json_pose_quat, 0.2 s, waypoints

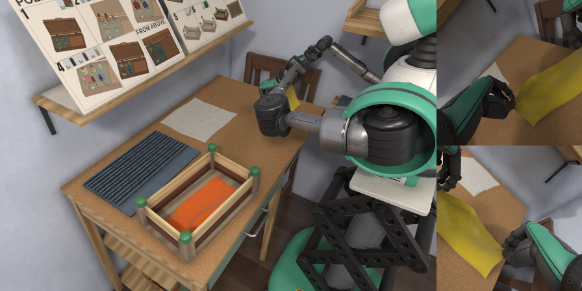R 484 -399 912, 0 0 -100, 99 16 0, 0, tips 18 38 123, 23 51 124, 7 45 125, -10 43 56, -22 42 51. L 482 -185 915, -2 0 -100, -99 13 2, 0, tips 20 -47 122, 23 -61 124, 5 -45 123, -10 -43 56, -22 -41 51. Base. Camera 35 800 1585, 44 -62 -65, -81 -58 0
{"right": {"position": [0.484, -0.399, 0.912], "rotation": [0.001, -0.650, -0.760, 0.002], "gripper": 0.000, "thumb": [0.018, 0.038, 0.123], "index": [0.023, 0.051, 0.124], "middle": [0.007, 0.045, 0.125], "ring": [-0.010, 0.043, 0.056], "little": [-0.022, 0.042, 0.051]}, "left": {"position": [0.482, -0.185, 0.915], "rotation": [0.007, 0.659, -0.752, -0.004], "gripper": 0.000, "thumb": [0.020, -0.047, 0.122], "index": [0.023, -0.061, 0.124], "middle": [0.005, -0.045, 0.123], "ring": [-0.010, -0.043, 0.056], "little": [-0.022, -0.041, 0.051]}, "base": [0.000, 0.000, 0.000]}

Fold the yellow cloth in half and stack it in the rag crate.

{"right": {"position": [0.490, -0.394, 0.927], "thumb": [0.017, 0.055, 0.116], "index": [0.022, 0.045, 0.122], "middle": [0.005, 0.037, 0.119], "little": [-0.021, 0.041, 0.051]}, "left": {"position": [0.487, -0.180, 0.929], "rotation": [0.008, 0.659, -0.752, -0.005], "thumb": [0.018, -0.059, 0.115], "index": [0.023, -0.055, 0.122], "middle": [0.005, -0.041, 0.120], "little": [-0.021, -0.041, 0.052]}}
